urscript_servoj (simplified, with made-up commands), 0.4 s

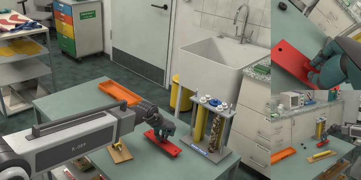R joints -20 81 59 -4 -43 6, 653 232 50, 2 -1 -100, 96 29 2, 7, tips 15 36 121, 23 58 122, 7 58 123, -8 28 64, -17 31 57. Torso joints 687. Base. Camera 147 -568 818, 37 79 -49, 91 -41 2
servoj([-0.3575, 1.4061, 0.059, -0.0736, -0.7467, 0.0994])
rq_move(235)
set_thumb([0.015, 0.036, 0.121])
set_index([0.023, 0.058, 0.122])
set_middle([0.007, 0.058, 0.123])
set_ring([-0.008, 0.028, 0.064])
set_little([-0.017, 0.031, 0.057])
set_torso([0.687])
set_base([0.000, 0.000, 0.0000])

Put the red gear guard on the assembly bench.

servoj([-0.3569, 1.4008, 0.060, -0.0736, -0.7416, 0.0993])
rq_move(255)
set_thumb([0.016, 0.049, 0.116])
set_index([0.022, 0.054, 0.121])
set_middle([0.006, 0.049, 0.118])
set_ring([-0.008, 0.029, 0.064])
set_base([0.000, 0.000, -0.0004])
